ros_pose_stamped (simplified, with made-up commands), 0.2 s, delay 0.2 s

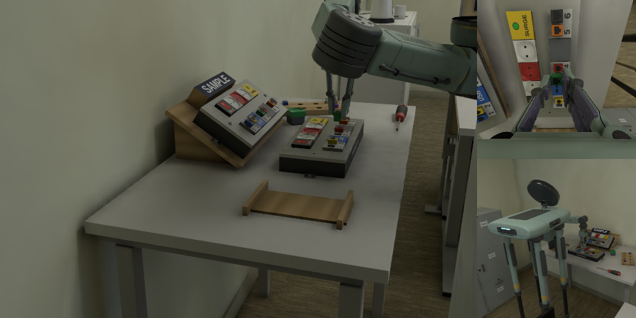R 507 -136 117, 0 -1 -100, -98 18 -1, 20. Base. Camera 495 1167 464, 18 -92 -35, -98 -19 -1
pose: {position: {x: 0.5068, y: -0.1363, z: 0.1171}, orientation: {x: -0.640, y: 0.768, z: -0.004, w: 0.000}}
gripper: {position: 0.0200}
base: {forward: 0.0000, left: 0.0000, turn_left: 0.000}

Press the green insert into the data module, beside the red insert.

pose: {position: {x: 0.5046, y: -0.1243, z: 0.1032}, orientation: {x: -0.653, y: 0.758, z: 0.000, w: -0.001}}
gripper: {position: 0.0093}
base: {forward: -0.0001, left: 0.0000, turn_left: 0.000}
